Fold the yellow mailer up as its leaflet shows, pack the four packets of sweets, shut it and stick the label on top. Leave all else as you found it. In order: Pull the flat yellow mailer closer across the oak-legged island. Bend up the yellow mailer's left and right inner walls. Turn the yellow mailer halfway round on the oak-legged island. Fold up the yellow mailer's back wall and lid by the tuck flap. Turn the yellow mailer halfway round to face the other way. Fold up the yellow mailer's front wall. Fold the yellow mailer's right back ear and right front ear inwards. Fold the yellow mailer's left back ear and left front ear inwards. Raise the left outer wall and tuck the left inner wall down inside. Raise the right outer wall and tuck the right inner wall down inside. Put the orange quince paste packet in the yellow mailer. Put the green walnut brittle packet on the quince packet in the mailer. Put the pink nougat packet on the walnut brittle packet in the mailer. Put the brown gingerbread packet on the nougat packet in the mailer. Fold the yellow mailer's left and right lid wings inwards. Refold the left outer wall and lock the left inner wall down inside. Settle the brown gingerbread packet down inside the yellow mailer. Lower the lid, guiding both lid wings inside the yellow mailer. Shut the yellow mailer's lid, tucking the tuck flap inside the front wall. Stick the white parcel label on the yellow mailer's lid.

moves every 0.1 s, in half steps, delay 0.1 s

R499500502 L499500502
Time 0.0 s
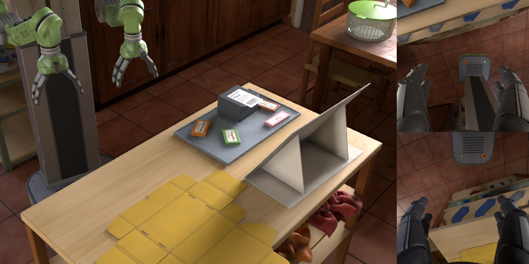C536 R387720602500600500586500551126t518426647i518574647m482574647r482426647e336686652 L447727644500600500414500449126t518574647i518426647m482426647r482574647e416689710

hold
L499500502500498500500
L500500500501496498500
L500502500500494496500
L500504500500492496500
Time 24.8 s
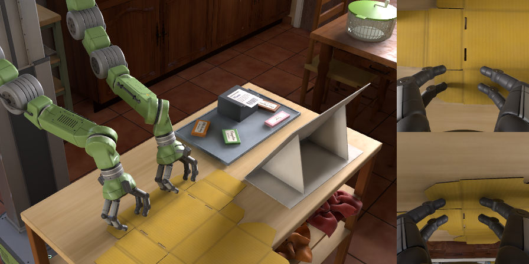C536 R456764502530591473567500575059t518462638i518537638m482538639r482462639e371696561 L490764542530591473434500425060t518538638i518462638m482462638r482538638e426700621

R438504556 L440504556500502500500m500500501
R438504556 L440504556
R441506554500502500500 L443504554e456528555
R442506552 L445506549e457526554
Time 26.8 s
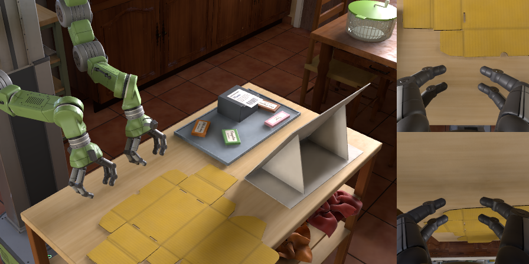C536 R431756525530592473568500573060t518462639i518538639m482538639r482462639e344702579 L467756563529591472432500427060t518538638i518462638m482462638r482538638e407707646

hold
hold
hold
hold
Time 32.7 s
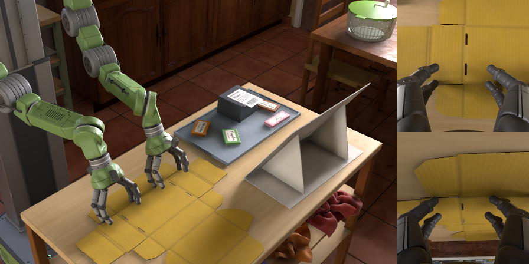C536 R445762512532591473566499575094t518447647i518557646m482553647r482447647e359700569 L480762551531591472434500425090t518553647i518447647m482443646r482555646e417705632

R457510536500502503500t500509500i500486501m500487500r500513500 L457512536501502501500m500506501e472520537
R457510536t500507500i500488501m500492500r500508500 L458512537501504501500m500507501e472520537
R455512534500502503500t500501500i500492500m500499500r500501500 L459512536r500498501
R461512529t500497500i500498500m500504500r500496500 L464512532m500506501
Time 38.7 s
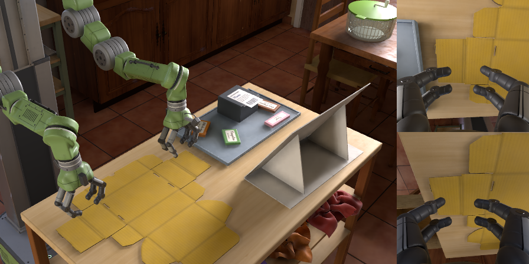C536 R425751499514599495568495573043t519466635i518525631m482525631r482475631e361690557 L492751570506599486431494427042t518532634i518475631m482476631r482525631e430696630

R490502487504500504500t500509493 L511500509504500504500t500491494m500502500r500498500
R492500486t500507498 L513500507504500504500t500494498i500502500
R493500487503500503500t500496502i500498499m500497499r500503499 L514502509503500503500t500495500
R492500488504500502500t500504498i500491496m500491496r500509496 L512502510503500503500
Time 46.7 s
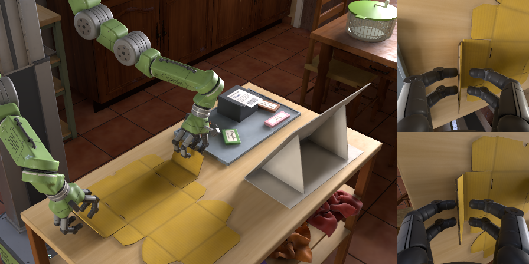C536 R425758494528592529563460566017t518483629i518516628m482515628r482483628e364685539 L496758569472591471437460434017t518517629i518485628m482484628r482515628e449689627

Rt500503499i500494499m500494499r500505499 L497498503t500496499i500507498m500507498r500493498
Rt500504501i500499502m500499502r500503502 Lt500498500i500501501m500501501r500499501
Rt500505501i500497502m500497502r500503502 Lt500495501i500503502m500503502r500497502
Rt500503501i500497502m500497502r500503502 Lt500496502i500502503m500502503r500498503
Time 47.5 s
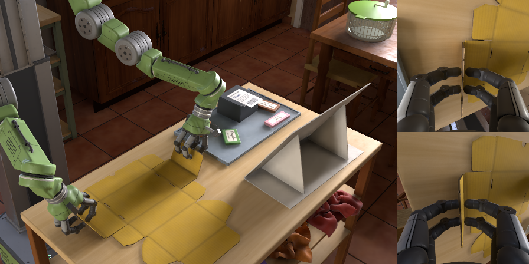C536 R424758494528592529563460566003t518490630i518509631m482508631r482490631e364685539 L496758569472591471437460434003t518510631i518491631m482491631r482508631e449689627

Rt500504500i500495500m500496500r500505500 Lt500496500i500500499m500501500r500499500
Rt500501498i500496497m500496497r500504497 Lt500500499i500502499m500501499r500498499
Rt500506494i500488491m500488491r500512491 Lt500496496i500510494m500510494r500490493
Rt500511491i500481485m500481485r500519485 Lt500491493i500518488m500518488r500483488
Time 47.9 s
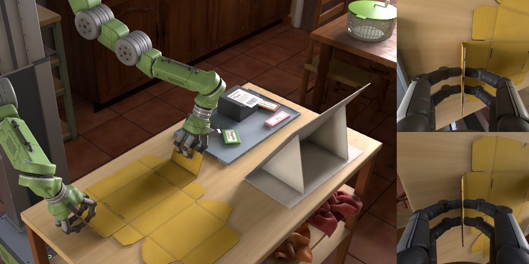C536 R424758494528592529563460566000t518492629i518506630m482506630r482492630e364685539 L496758569472591471437460434000t518508630i518493630m482493630r482507631e449689627

Rt500512492i500481486m500480485r500521485 Lt500487490i500522484m500522484r500478483
R496498504 L496498504m500520485
R491498514500498500500 L485498519500498500500t500488492
R485498522500496500500 L477498530r500478484
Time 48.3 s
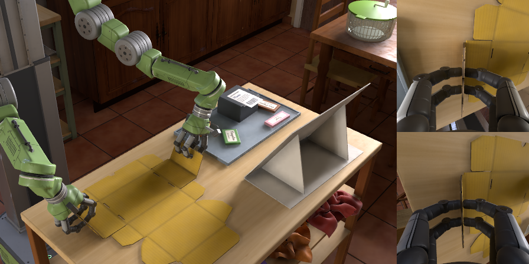C536 R424758496528592529563460567000t518492629i518506630m482506630r482492630e363686540 L495758571472592471437460433000t518507629i518493630m482493630r482507631e447690629

R487498518 L480498525499498501500
hold
L499498501500500500500
R500500500
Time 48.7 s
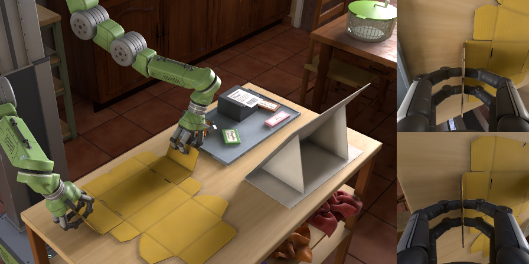C536 R422758497528592529562460567000t518492629i518506630m482506630r482492630e362687542 L493758573472591470438459433000t518507630i518493630m482493630r482507631e444692631

hold
hold
hold
L497498503t500494496i500511493m500511493r500488493
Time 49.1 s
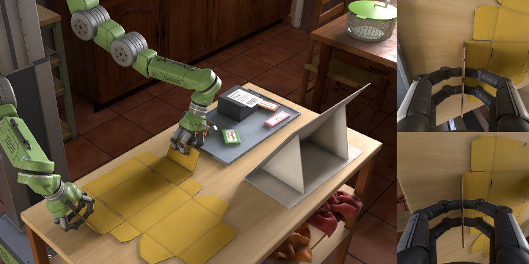C536 R422758497528592529562460567000t518492629i518506630m482506630r482492630e362687542 L493758573472591470438459433000t518507630i518493630m482493630r482507631e444692631

Lt500500499i500501500m500501500r500499500
Lt500501500i500499500m500499500r500501500
Lt500502500i500498500m500498500r500502500
Lt500502500i500498500m500498500r500502500
Lt500503500i500498500m500498500r500503500
Lt500508501i500491500m500491500r500508500
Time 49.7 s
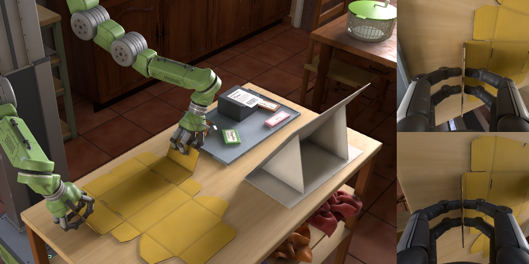C536 R422758497528592529562460567000t518492629i518506630m482506630r482492630e362687542 L493758573472591470438459433003t518510630i518491631m482491631r482510631e444692631

Lt500510501i500490500m500490500r500510500
hold
hold
Lm500498500
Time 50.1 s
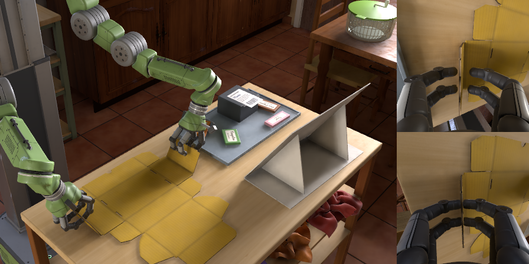C536 R422758497528592529562460567000t518492629i518506630m482506630r482492630e362687542 L493758573472591470438459433022t518520631i518481631m482481631r482519631e444692631

hold
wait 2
R501498504496500504500 L505478509t500503500i500496500m500497500r500503500
R504496507488500511500 L518440522
R507494510483500516500 L529414531503500497500
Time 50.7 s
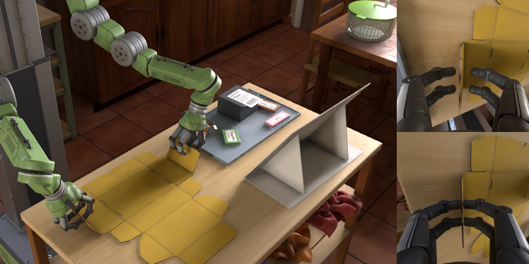C536 R423758497524593526564465568000t518492629i518506630m482506630r482492630e362687543 L495752575473591470438459433029t518522631i518478631m482478631r482522631e445689632

R507494513480500519500 L534408533509500492500
R507496513478500521500 L542410532513500488500
R508498512478500521500 L547412530519500485500e523452489
R507498510480500519500 L550412530522500482500e524452485
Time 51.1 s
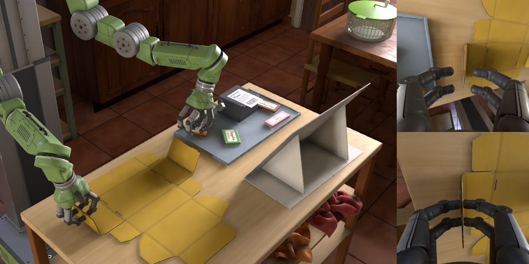C536 R424757499512598513567482572000t518492629i518506630m482506630r482492630e365687549 L503736581479595476435468430031t518523631i518477631m482477631r482523631e448680632

R507496510480500519500 L549414528522500482500e525452482
R494496522484510515500e502512528 L538432525517502486500t500504500i500496500m500495500r500504500
R466498546493532507500 L521466522509502492500t500507501i500493500m500493500r500507500
R447500564499546501500 L508490520503500497500
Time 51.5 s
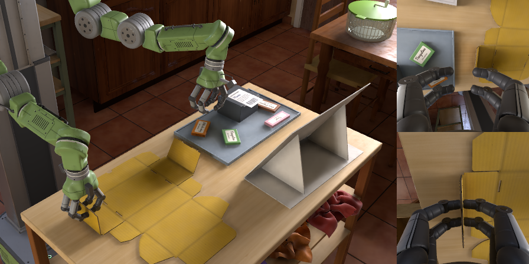C536 R424757503500600500572500569000t518492629i518506630m482506630r482492630e364690556 L513721587490599489432485428035t518525631i518475631m482475631r482525631e452673630

R446498571500550500500 L502496520t500503499r500504499
R453500575501552501500 L502498517t500501499
R460500577501552501500t500510494i500480486 L504500516
R468502577503552500500 L507500516
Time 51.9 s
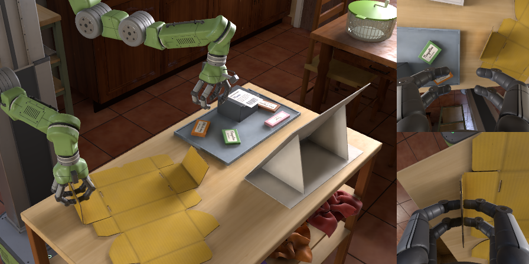C536 R412757520500600499594500534000t518492629i518506630m482506630r482492630e352692569 L514720591490599490433486428044t518530631i518470631m482470631r482530630e452673631

R477502580503552500500 L507500516
R482500583501550501500 L505500514
R489500585501550501500 L504498516
R499500583503552500500e474496528 L504498518
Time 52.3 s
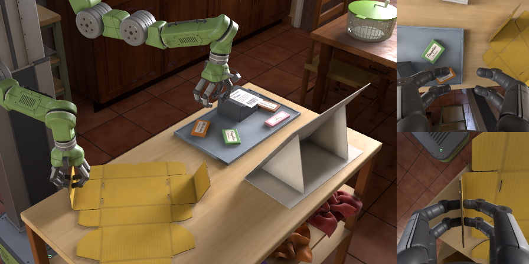C536 R409757537500600499600500497000t518492629i518506630m482506630r482492630e343691579 L516721594490599490433486428045t518530631i518470631m482470631r482530630e453673633

R508500584501552499500e481504521 L504498516
R515500582501552499500e488506517 L505498514
R522500578503550500500 L507498516
R529500574503550500500 L505498517
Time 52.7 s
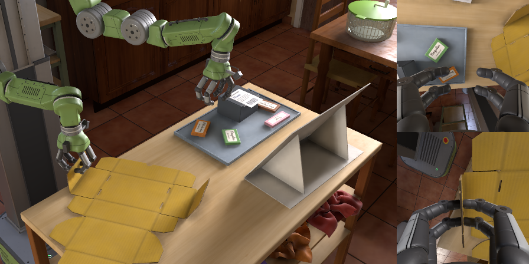C536 R411757552500600499593500464000t518492629i518506630m482506630r482492630e340691583 L517721597490599490432486428045t518530631i518470631m482470631r482530630e454673634

R535500572503552500500 L504498516
R542498568503552500500 L504498516
R549498561504550502500 L504498516
R557498554506550503500 L505500517
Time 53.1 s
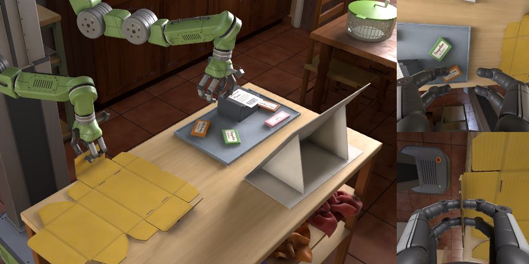C536 R422757569499600501570501428000t518492630i518506630m482506630r482492630e346689583 L519721601490599490432486428045t518530631i518470631m482470631r482530630e455673636

R558500547507550504500 L505500517
R561500538510550505500 L504498516
R564498530513550505500 L504496516
R567498522515548505500 L504498516
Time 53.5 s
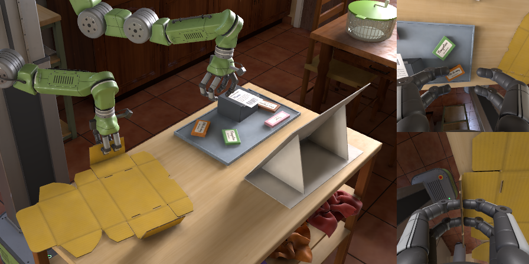C536 R435757578496600508539509408000t518492630i518506630m482506630r482492630e361685582 L521721604490599489432486428045t518530631i518470631m482470631r482530630e455673637

R568498513517548503500 L504498516
R566500506517548500500 L504498516
R566500500517548500500 L504496516
R567500495517548498500 L504496516
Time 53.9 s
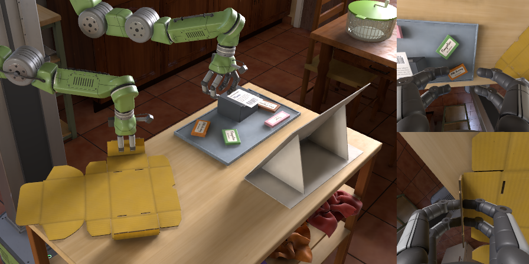C536 R450757580498598521504521402000t518492630i518506630m482506630r482492630e376681579 L522721608490599490433486428045t518530631i518470631m482470631r482530630e456672639

R565500488516548496500 L504498516
R561500480516548496500 L504498516
R560500473516548493500 L504496516
R557502468516548491500 L502496514
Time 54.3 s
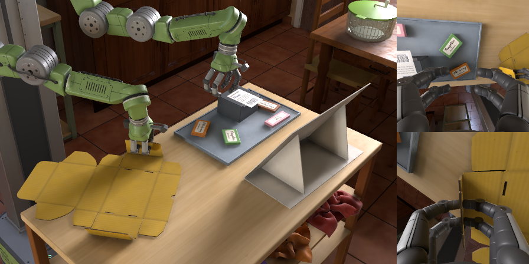C536 R463757578507595530475531408000t518492630i518506630m482506630r482492630e386678574 L524721611490599489433486428045t518530631i518470631m482470631r482530630e457672640

R553502463516548491500 L502498514
R549502459513548490500 L504498516
R548502455512548489500 L504498516
R535502464510538490500 L501498513
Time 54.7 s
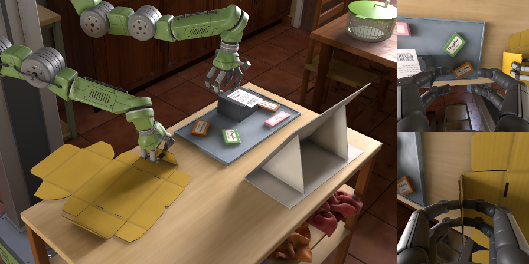C536 R477758569526590535444544429000t518492630i518506630m482506630r482492630e390678568 L526721614490599489433486428045t518530631i518470631m482470631r482530630e458672642

R516500482504520493500 L498498507
hold
hold
hold
